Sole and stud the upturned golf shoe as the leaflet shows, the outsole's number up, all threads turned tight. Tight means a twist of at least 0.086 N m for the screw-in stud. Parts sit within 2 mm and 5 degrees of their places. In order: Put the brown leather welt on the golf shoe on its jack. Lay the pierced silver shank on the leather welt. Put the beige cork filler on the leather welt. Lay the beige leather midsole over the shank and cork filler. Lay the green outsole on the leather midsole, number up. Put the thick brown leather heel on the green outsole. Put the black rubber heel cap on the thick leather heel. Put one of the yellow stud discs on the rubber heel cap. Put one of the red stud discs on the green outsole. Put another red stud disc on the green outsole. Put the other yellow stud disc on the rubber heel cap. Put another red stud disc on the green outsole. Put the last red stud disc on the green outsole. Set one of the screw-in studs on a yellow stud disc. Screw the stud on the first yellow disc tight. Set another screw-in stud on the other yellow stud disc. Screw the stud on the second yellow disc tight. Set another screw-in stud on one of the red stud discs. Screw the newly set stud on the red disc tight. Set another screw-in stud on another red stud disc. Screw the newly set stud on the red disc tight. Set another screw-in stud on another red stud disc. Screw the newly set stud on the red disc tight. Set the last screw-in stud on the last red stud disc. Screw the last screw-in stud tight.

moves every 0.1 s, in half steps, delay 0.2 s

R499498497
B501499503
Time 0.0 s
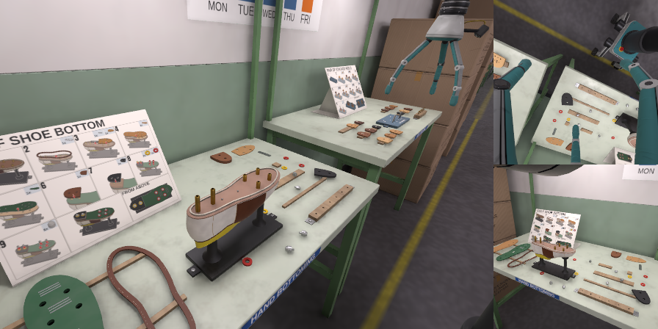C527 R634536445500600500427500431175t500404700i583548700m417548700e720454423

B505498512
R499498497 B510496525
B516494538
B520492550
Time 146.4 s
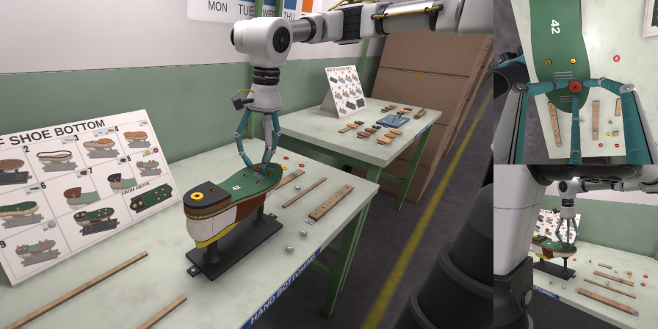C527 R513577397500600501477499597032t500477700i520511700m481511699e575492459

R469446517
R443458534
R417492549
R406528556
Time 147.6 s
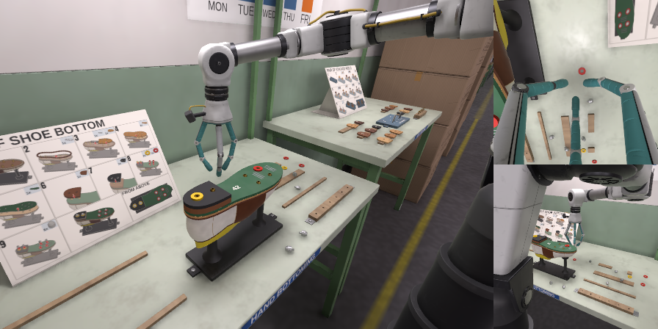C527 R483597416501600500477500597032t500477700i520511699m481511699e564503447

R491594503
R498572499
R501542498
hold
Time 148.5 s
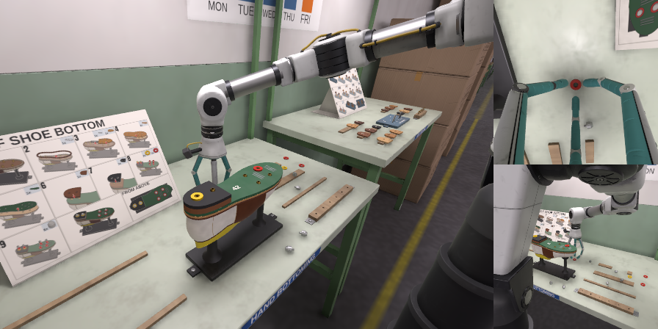C527 R481617417500600501477499597032t500477700i520511699m481511699e562513440

R501522498
R501520498
R501512498
hold
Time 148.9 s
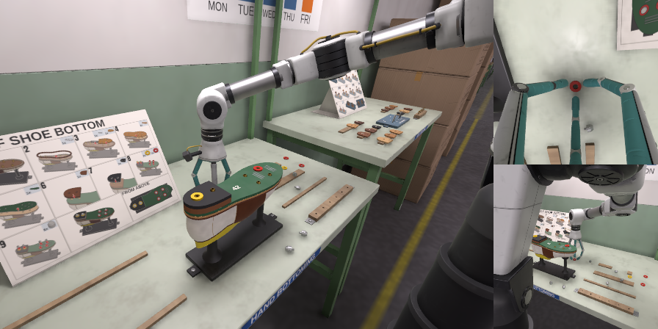C527 R481620417500600500477500597032t500477700i520511699m481511699e561515439

R501500496
Rt500503500i498499500m502499500
Rt500505500i496498500m504498500
Rt500505500
Rt500505500i496498500m504498500
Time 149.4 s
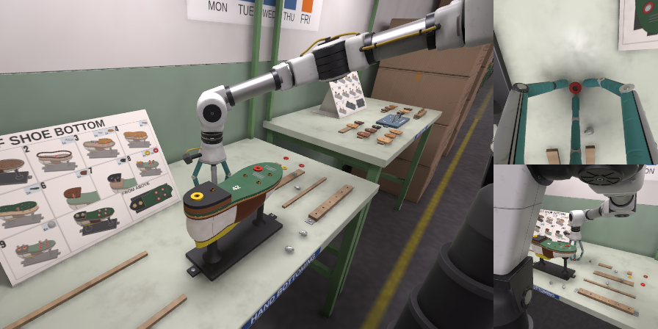C527 R481621417500600501477499597030t500478700i519511699m481511699e561516439

Rt500505500i496497500m504498500
Rt500505500i496497500m504498500
Rt500505500i496497500m504498500
Rt500503499i496498499m503498499
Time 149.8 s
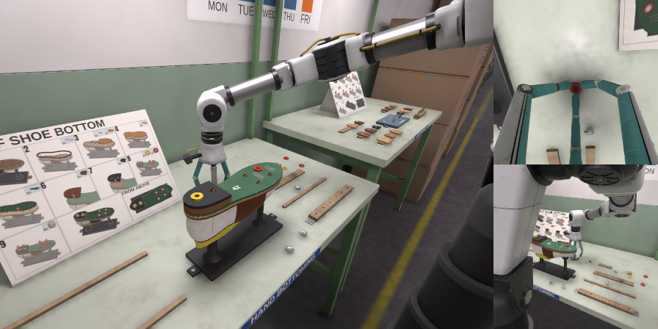C527 R481621417500600500477500597019t500485700i514508700m486508699e561516439

Rt500505498i493496497m507496497
R503494499
R503488499m505497498
R501482498t500504499i495497499m505497499
R501476498
R501480498
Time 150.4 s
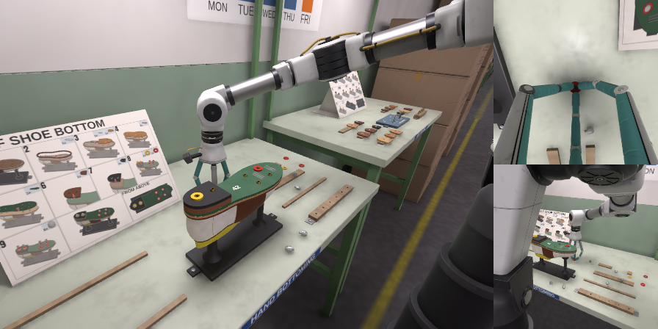C527 R481620417500600501477499597011t500489699i510506698m489506698e561515439

hold
hold
hold
R501474496
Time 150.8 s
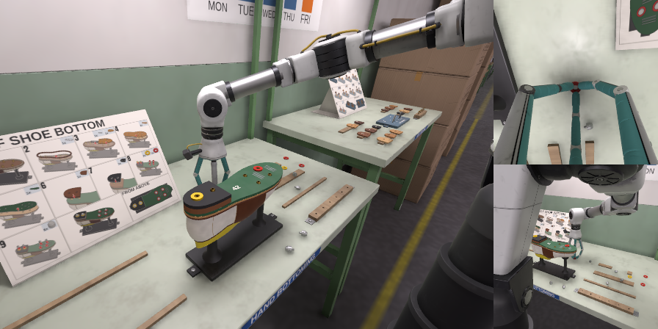C527 R481618417500600501477499597011t500489699i510506699m490506699e562514440

R502450494
R505416491
R511398487
R517382480
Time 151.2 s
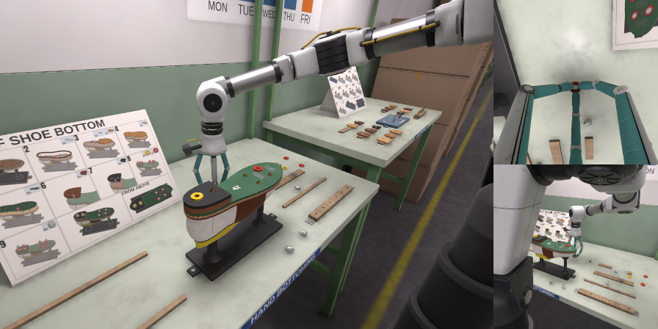C527 R481611417500600501477499597011t500489699i510506699m490506699e562510442

R524376470e514432534
R535378459
R543384447
R552396437499500497500
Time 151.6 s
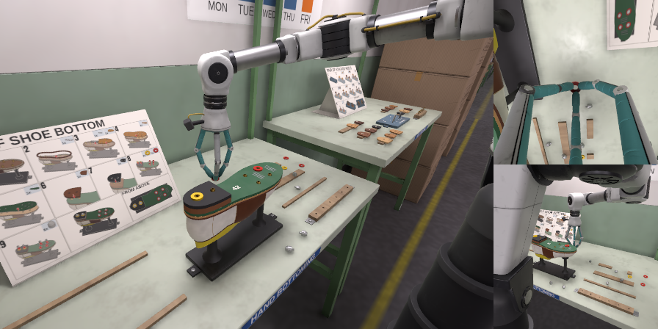C527 R484594414499600501477499597010t500489699i510506699m490506699e564502447

R560404427
R568418419
R575430413
R579444406
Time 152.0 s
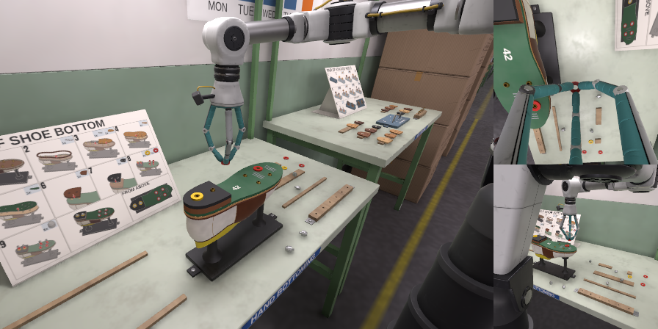C527 R492576403499600500477500597010t500489699i510506699m490506699e566493451

R580458404
R573488410
R563518424
R542542448
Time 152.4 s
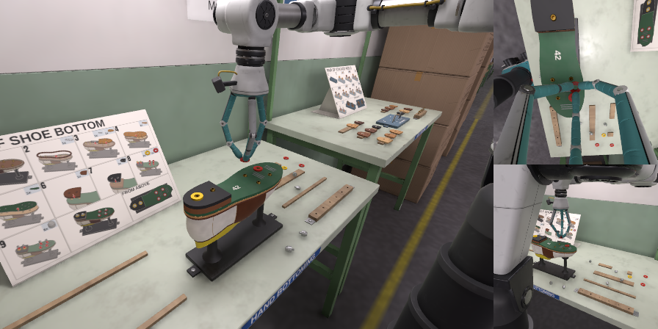C527 R506567388499600500477500597010t500489699i510506699m490506699e567488452

R524548472
R510536489
R504518495
hold
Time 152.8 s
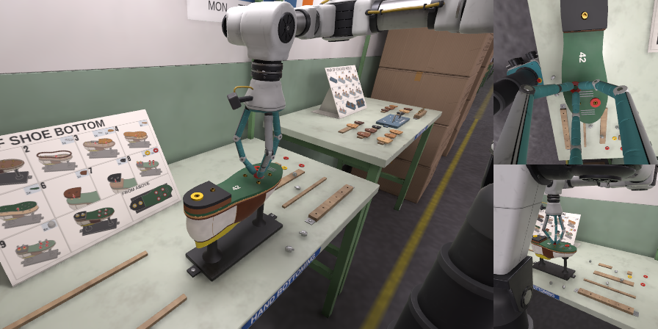C527 R513574380500600500477500597010t500489699i510506699m490506699e565491450

hold
hold
R501502498
R501504498
R501508498
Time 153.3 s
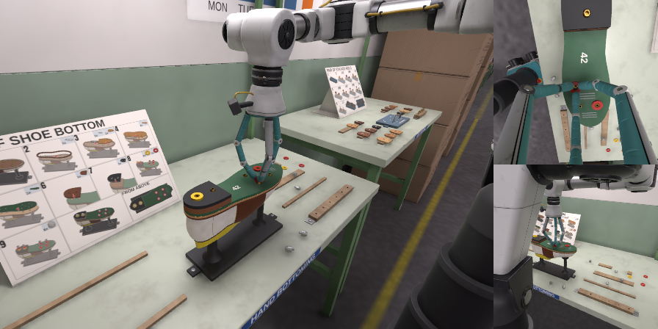C527 R513575380500600500477500597010t500489699i510506699m490506699e565492450

R501508498
R501506498
R501504498t500503499
R501502498t500500499i499500499m501499499
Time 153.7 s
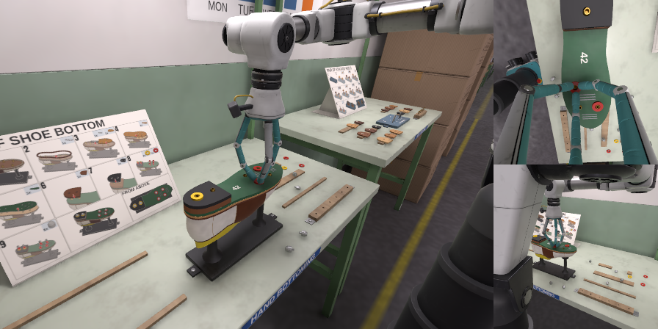C527 R513577380500600500477500597010t500489699i510506699m490506699e565493450

Rt500493500i505503500m495502500
Rt500489501i509506501m491505501
Ri510506501m491505501
hold
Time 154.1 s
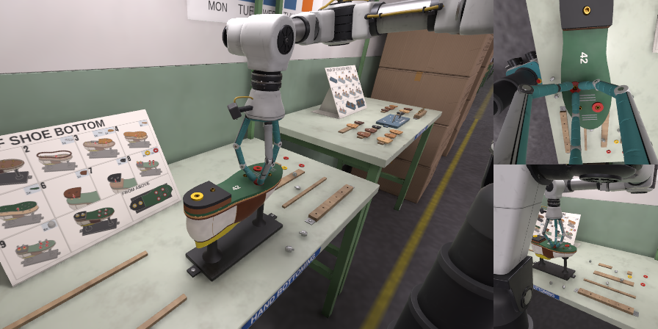C527 R513577380500600500477500597021t500482699i514508699m486508699e565493450

Ri502501500
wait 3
R501476498
R503454505500502500500
R510432528500510500500
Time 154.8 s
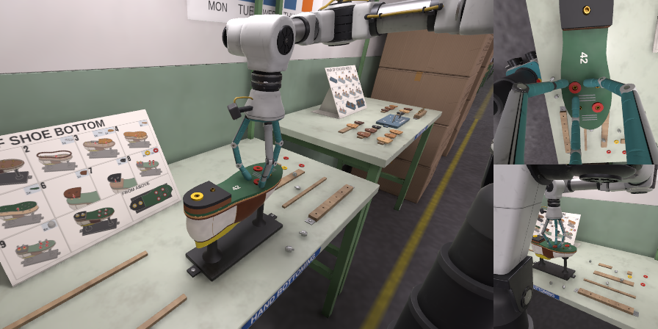C527 R513577380500600500477500597032t500478699i520512699m480511699e565493450

R522430556500518500500
R531450586500526500500
R536476609500532500500e588478566
R541504619500536500500e598494566
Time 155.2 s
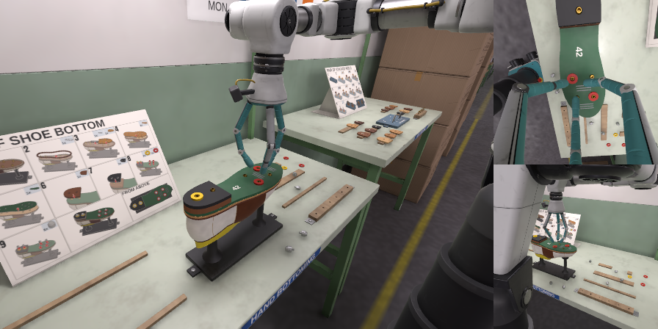C527 R514568384500600500481500598032t500478699i520511699m480511699e568489454

R540520622500540500500
R541532619503544499500
R539540618503546499500
R538544615503546499500
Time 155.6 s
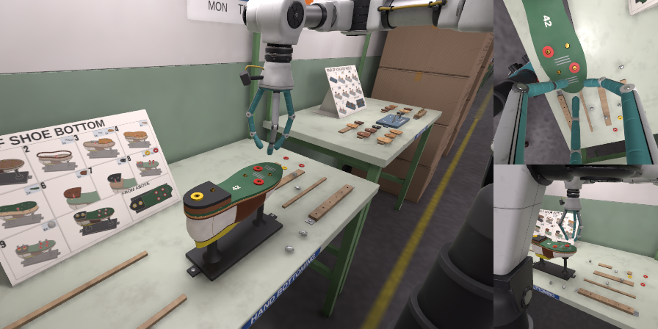C527 R520567404499600499501501600032t500478699i520511699m480511699e584487465

R538548615500548500500
R539550614500548500500
R539554612500550500500
R537554611502548501500
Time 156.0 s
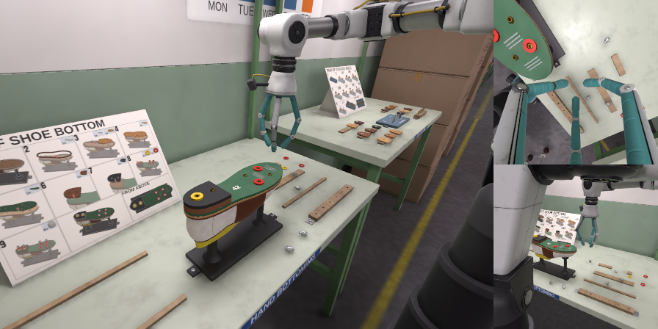C527 R526574424500600500528500596032t500478699i520511699m480511699e600490472

R537556611502548501500e573512513
R537558611502548501500e564506510
R538560609502546501500e554508507
R536562609502544501500e551518504
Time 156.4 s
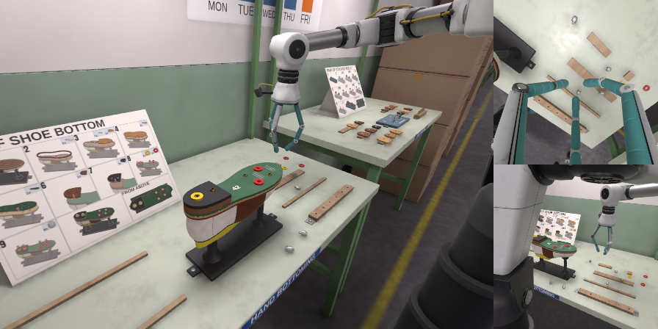C527 R533584444500600500555500584032t500478699i520511699m480511699e614493475

R535564606502542501500e544522502
R535568604500540500500e532522500
R535574600500536500500
R530578590502530501500
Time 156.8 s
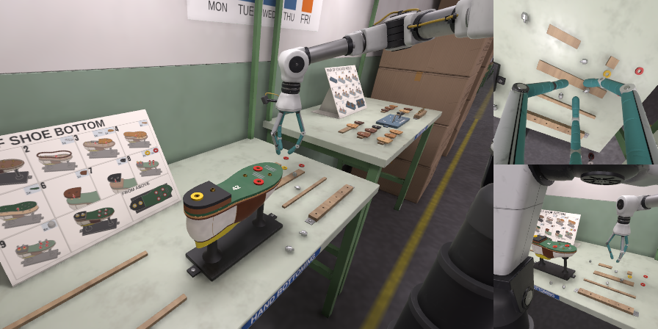C527 R539595463500600500575500566032t500478699i520511699m480511699e623495476

R526580576502524501500
R517570552502516501500
R510558533
R506536515
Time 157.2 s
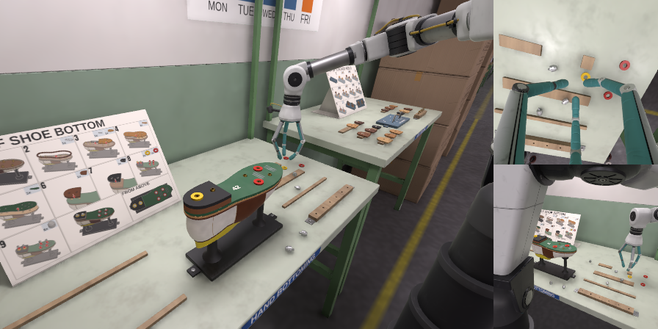C527 R544609479501600499586500551032t500478699i520511699m480511699e625499476

hold
hold
hold
R501506496
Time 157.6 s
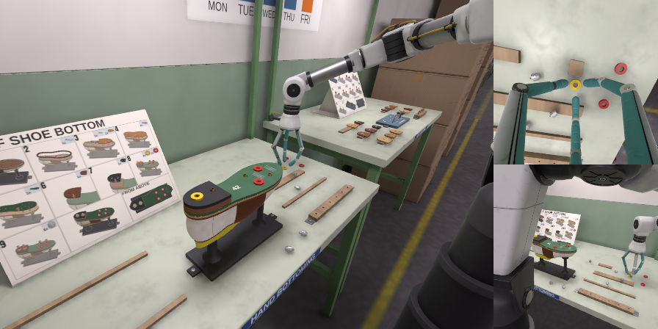C527 R546617484501600500588500547032t500478699i520511699m480511699e624503475

R499514496
R499522496
R499520497
R501514498
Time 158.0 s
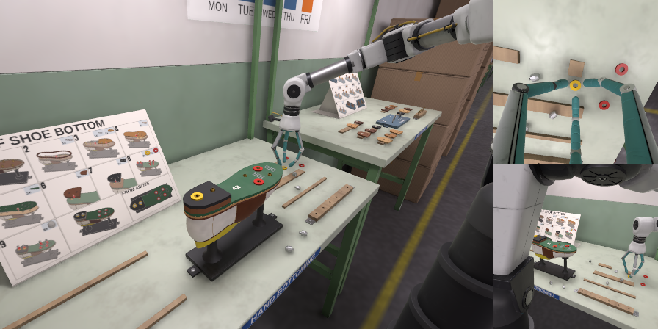C527 R546618484500600500588500547032t500478699i520511699m480511699e624503475

hold
hold
Rt500503500i498499500m502499500
Rt500505500i496498500m504498500
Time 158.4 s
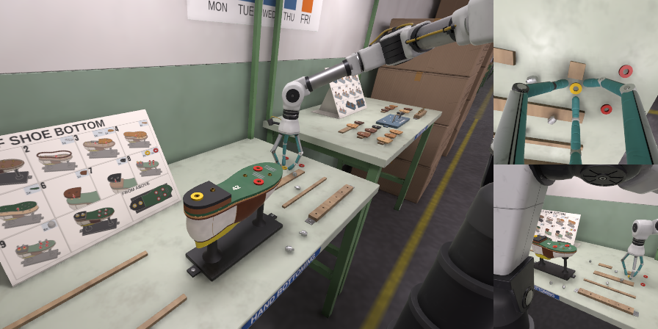C527 R545621484500600500588500548032t500478699i520512699m480511699e623505475

hold
Rt500505500i496498500m504498500
Rt500505500i496498500m504498500
Rt500505500i496498500m504498500
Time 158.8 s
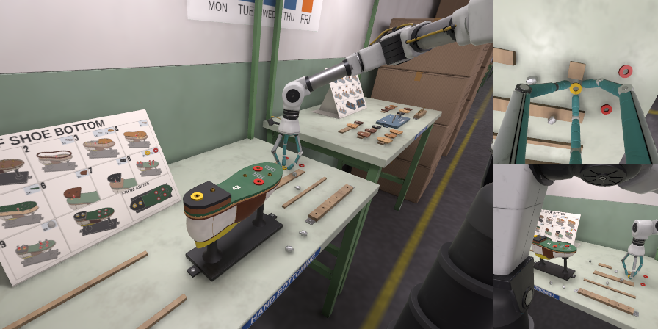C527 R545621484500600500588500548024t500482699i516510699m484509699e623505475

Rt500505500i496498500m504498500
Rt500502499i498498499m502498499
Rt500505498i493496497m507496497
hold
R501496496t500506498i493496498
R501494496m505497499
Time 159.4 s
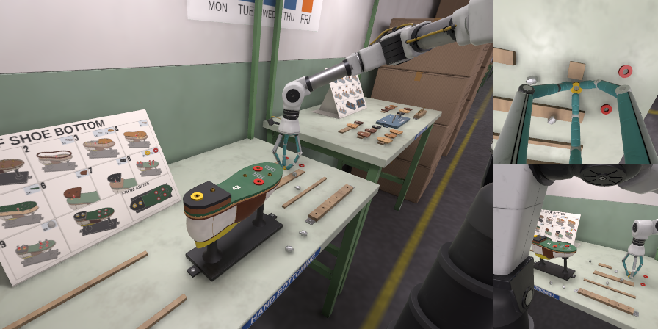C527 R545621484500600500588500547015t500487699i513508699m488507699e623505475

R501488496
R501480496
R501476498
R501480498
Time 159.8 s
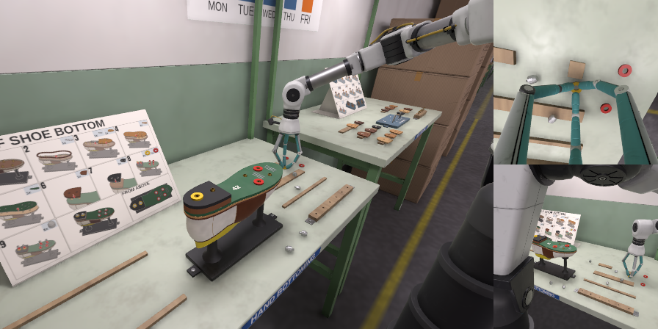C527 R545620484501600500588500547011t500490698i511506699m489506699e623504475

hold
hold
hold
R499474491
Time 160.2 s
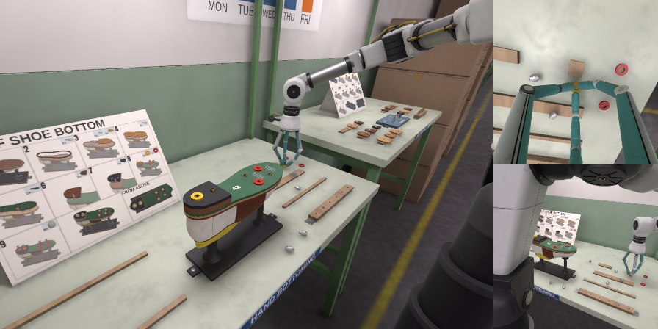C527 R545618484500600500588500547011t500490698i511506699m489506699e624503475

R495450484
R487424468
R478410451
R469408429
R461410414500500500500e478470503
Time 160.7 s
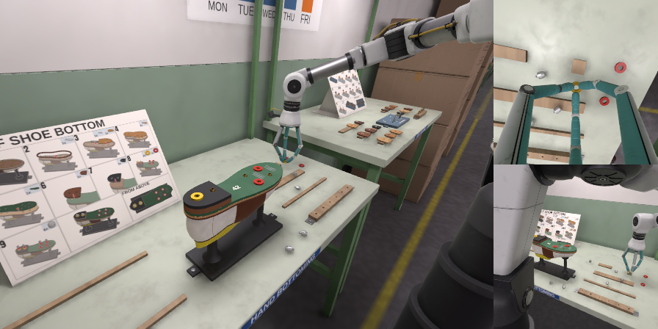C527 R544610481500600500588500547011t500490698i511506699m489506699e626499476

R456418402
R454424397
R451432392
R450438389
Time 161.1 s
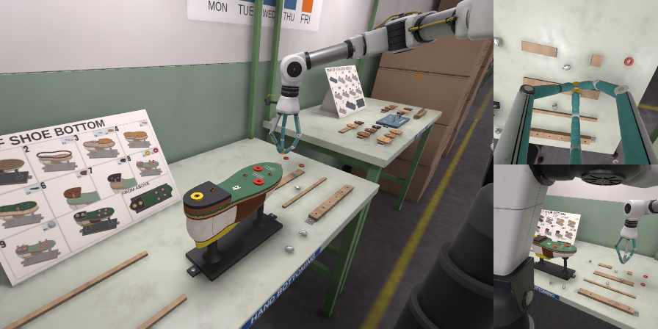C527 R538597469500600500588500547011t500490698i511506699m489506699e623495476

R449444387
R449446385
R448450382
R448454382e419488478
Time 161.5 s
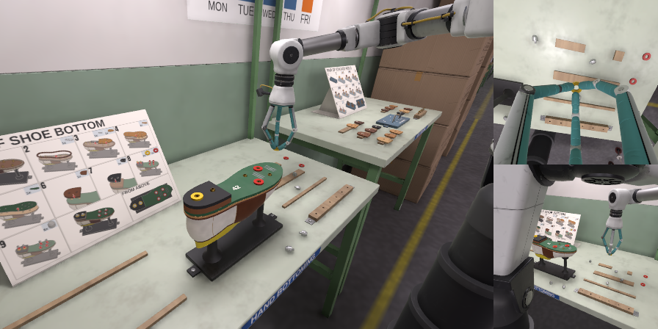C527 R529585449500600500588500547011t500490698i511506699m489506699e610493475

R448454382
R445456383
R448458382
R446460381
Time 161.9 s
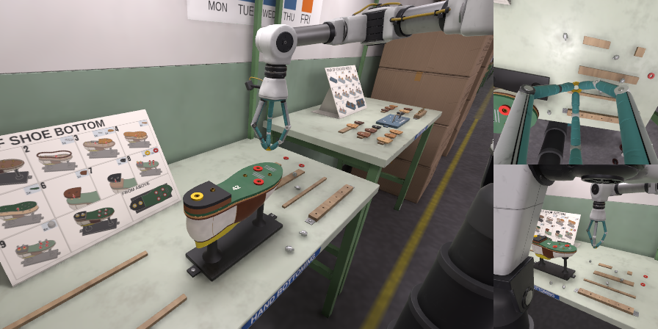C527 R521578431500600500588500547011t500490698i511506699m489506699e598491471

R447462380
R447464380
R447464380
R446466381
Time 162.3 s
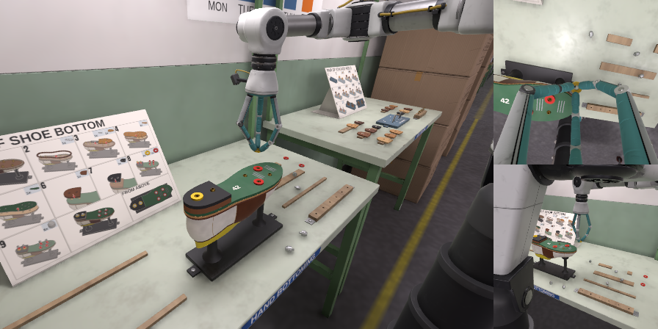C527 R511571412500600500588500547011t500490698i511506699m489506699e582490464

R445468379e414484428
R445472379
R445478377499500502500
R447486380
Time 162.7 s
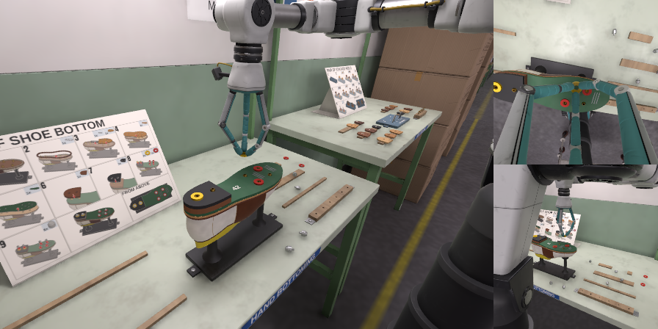C527 R502566391500600500588500547011t500490698i511506699m489506699e566489452

R449502385
R455518399
R469534427
R483542456
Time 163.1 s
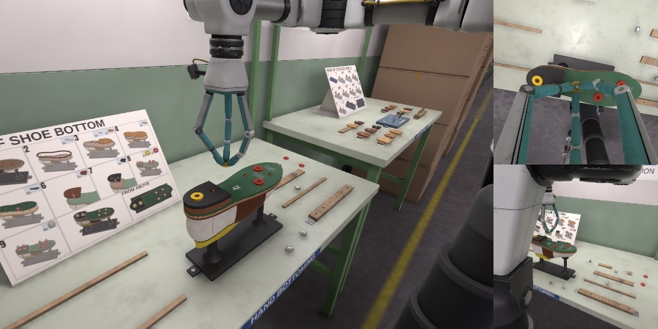C527 R492564369500600500588500547011t500490698i511506699m489506699e550488433

R494532481
hold
hold
hold
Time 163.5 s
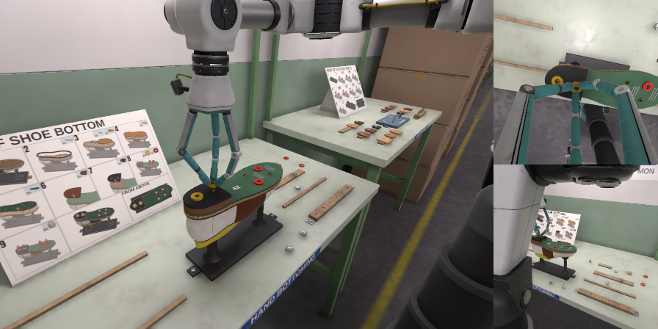C527 R488570362500600500588500547011t500490698i511506699m489506699e547491428

R503502499
R503506499
R503508499
R501508498
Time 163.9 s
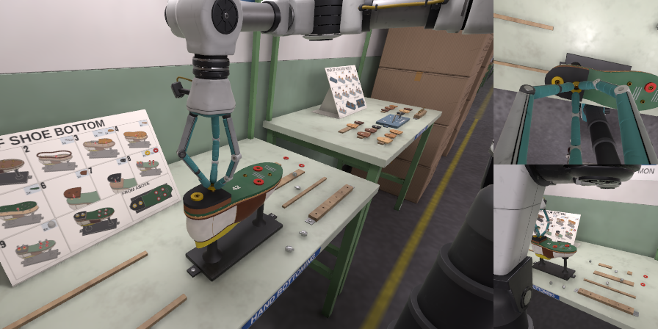C527 R488570362500600500588500547011t500490698i511506699m489506699e547491428

R501506498
R501506498
Rt500499500i499499499m501499499
Rt500492501i504503500m496503500
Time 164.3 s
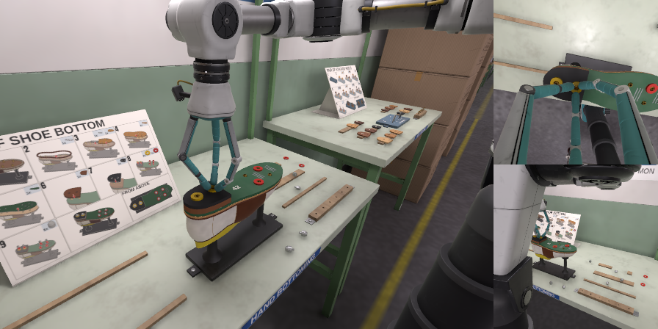C527 R488572362500600500588500547011t500490698i511506699m489506699e548492428

Rt500488501i508505501m492505501
Rt500488501i509505501m491506501
Rt500494501m494503501
Ri502501500
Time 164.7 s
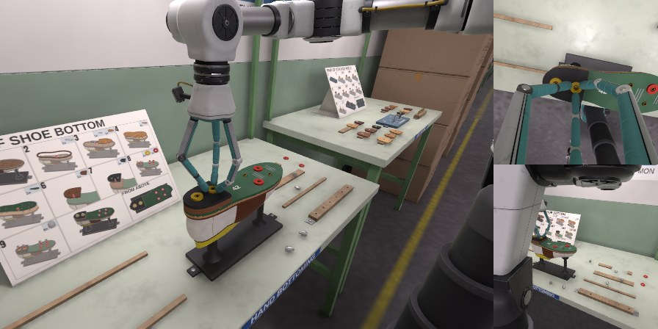C527 R488573362500600500588500547020t500483699i514508699m486508699e548492428

hold
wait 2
R504476501
R511456512
R527448540
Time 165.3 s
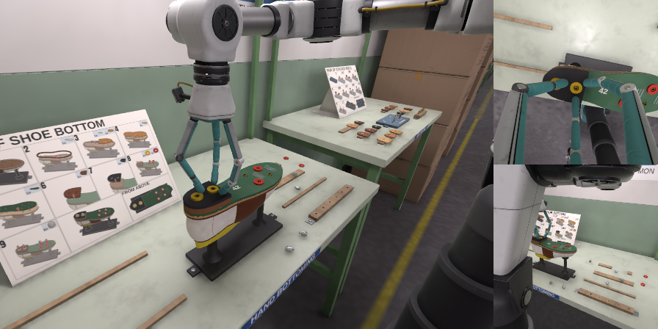C527 R488572362500600500588500548033t500477700i520511699m480511700e548492428

R546456572
R559476597
R567490610
R570504613501500498500
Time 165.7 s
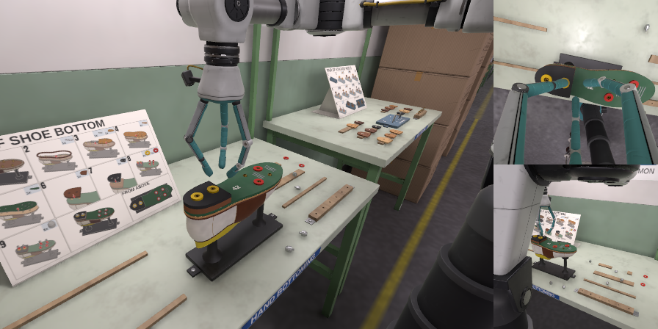C527 R494565372499600500588501547033t500477700i520511699m480511700e554488439

R570512613
R568518613
R569522611
R569526611
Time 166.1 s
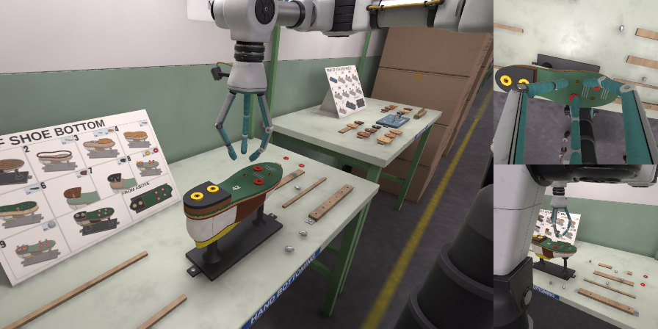C527 R505566390499600500588501547033t500477700i520511699m480511700e565488451

R571526611
R569528611
R569528611e611502553
R569530611e613498547
